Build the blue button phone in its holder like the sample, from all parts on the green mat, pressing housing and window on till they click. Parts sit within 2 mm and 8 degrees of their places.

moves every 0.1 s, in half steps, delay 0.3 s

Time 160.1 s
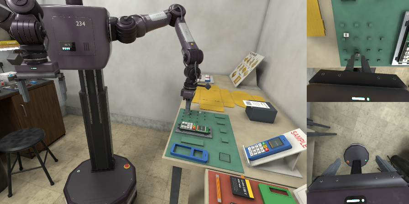C524 R407557383500600501401500485110e340455392 L549601454500600500463500407020e529479504

hold
hold
hold
L499498498
hold
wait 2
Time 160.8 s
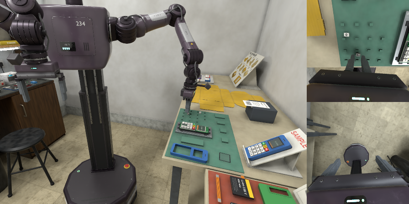C524 R407557383500600501401500485110e339455392 L550601454500600500463500407020e530479504

L496506501e504510499
L497512503500502500500e505514496
L499512502
L501506502
hold
hold
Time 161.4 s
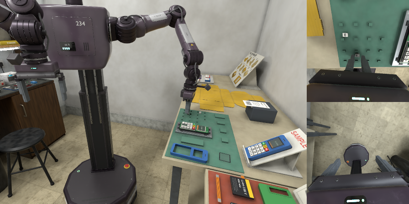C524 R407557383500600501401500485110e339455392 L549603454500600500462500408020e530481503

L497498503499500498490
hold
L499498502500500500500
hold
hold
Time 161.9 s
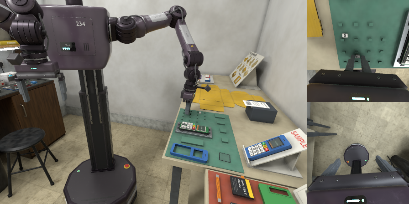C524 R407557383500600501401500485110e339455392 L549604454500600500462500408020e530481503

hold
hold
hold
L498490501
L497478497
L490468478500498500500
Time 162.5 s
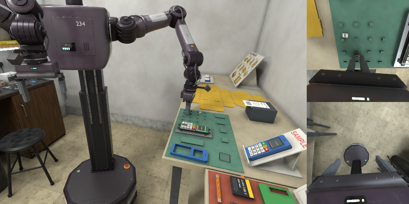C524 R407557383500600501401500485110e339455392 L550604454500600500462500408014e530481503

L481466453500496500500
L472472421500494500500
L466480393500494500500
L463490382500494500500
L464496383500494500500
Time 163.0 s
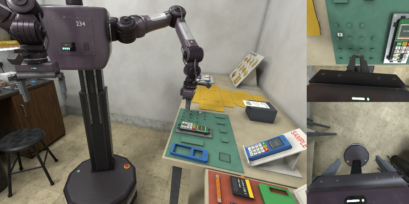C524 R407557383500600501401500485110e339455392 L546596443500600500465500406014e532482501

L469502409500494500500
L477506440
L488504472499498498500
L494500493
hold
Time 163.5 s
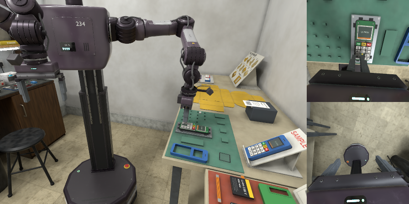C524 R407557383500600501401500485110e339455392 L539596416500600500469500405014e540495483

hold
L501506502499500502500
L501510502
L499508502
L497504503
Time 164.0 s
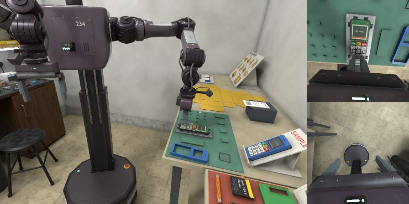C524 R407557383500600501401500485110e339455392 L538597415500600500470500405014e540496482

hold
hold
hold
L498498501500500500515
hold
hold
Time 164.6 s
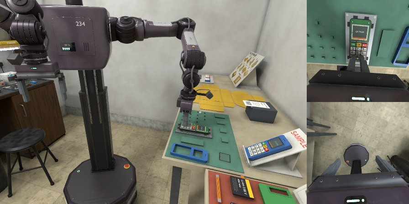C524 R407557383500600501401500485110e339455392 L538599415499600500470499405014e540496482

hold
L497498503500500500488
hold
hold
hold
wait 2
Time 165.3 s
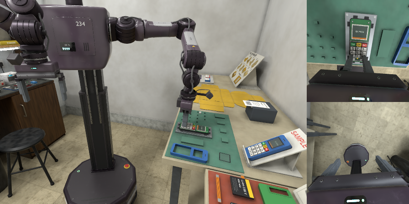C524 R407557383500600501401500485110e339455392 L538599415499600500470499405029e540496482

hold
L498492501
L501486502
L508486512
L516492529499500498505
L532496549
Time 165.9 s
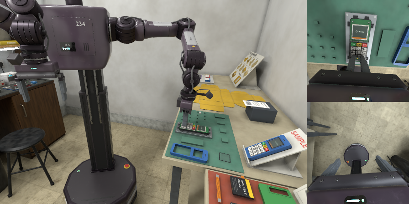C524 R407557383500600501401500485110e339455392 L538598415499600500470499405015e540496482

L547496564500502500500e488474541
L557498580500502500500e484472546
L563500586e480470549
L565502592500502500500
L564504590
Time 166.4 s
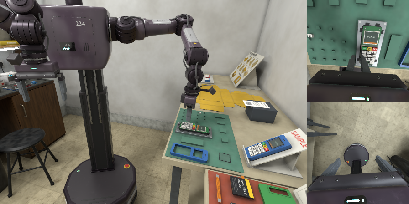C524 R407557383500600501401500485110e339455392 L547596427500600500469500405020e537489492

L558508582499502498500
L550510569499502498500
L537514552
L524514535
L509508518
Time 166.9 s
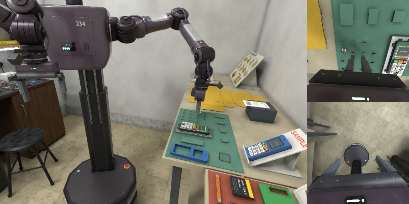C524 R407557383500600501401500485110e339455392 L564598450500600500468500405020e532482500

hold
hold
hold
L498506501500502500500
L499512502
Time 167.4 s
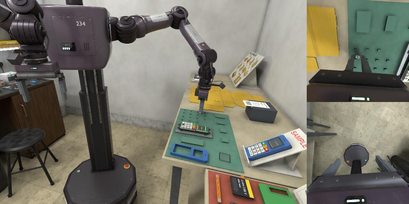C524 R407557383500600501401500485110e339455392 L569601457500600500467500405020e532482500

L499512502
hold
L498500501
L498498501500500500490
hold
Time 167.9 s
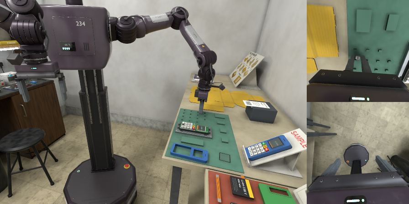C524 R407557383500600501401500485110e339455392 L569603457500600500466500406020e533483499

hold
hold
hold
hold
hold
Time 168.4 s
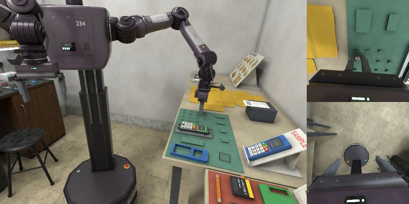C524 R407557383500600501401500485110e339455392 L569603457500600500466500406013e533483499

hold
L499490502
L496480501
L487472491
L477472477500498500500
L463476456
L447480438500498500500e508518492
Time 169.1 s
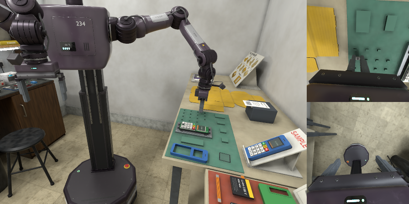C524 R407557383500600501401500485110e339455392 L568600456500600500466500406014e532481500

L435486423
L431488415500498500500
L428492414
L428496414500498500500
L433500421
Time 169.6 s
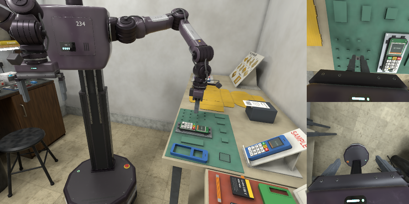C524 R407557383500600501401500485110e339455392 L554595437500600500468500405014e534485497

L442502433500498500500
L458504452
L473506468
L486504487
L493500498
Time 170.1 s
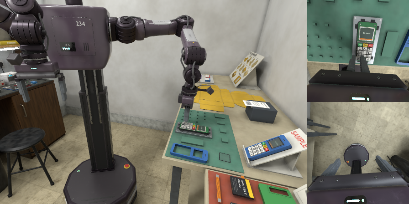C524 R407557383500600501401500485110e339455392 L539596417500600500470500405014e540494484

hold
hold
L499504502
L501510502
L498510501
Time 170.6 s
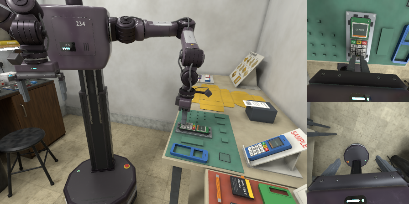C524 R407557383500600501401500485110e339455392 L537597415500600500470500405014e540496482

hold
L499500502
hold
hold
hold
L498498501500498500514
